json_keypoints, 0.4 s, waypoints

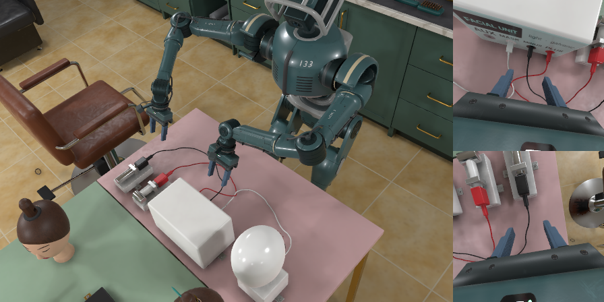R 495 -385 138, 34 -1 -94, -2 -100 0, 60. L 501 -36 139, 41 -3 -91, -2 -100 2, 60. Base. Camera 1086 741 1372, -42 -51 -75, -69 72 -10
{"right": {"points": [454.3, -384.0, 250.6, 495.3, -345.1, 137.5, 494.0, -424.7, 137.7]}, "left": {"points": [451.7, -32.9, 248.0, 500.5, -76.1, 139.6, 502.3, 4.2, 138.1]}, "base": [0.0, 0.0, 0.000]}

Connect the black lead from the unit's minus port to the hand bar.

{"right": {"points": [430.2, -383.7, 276.2, 470.6, -344.8, 162.9, 469.3, -424.3, 163.1]}, "left": {"points": [427.4, -32.5, 273.8, 475.5, -75.2, 164.8, 477.3, 5.2, 163.8]}}
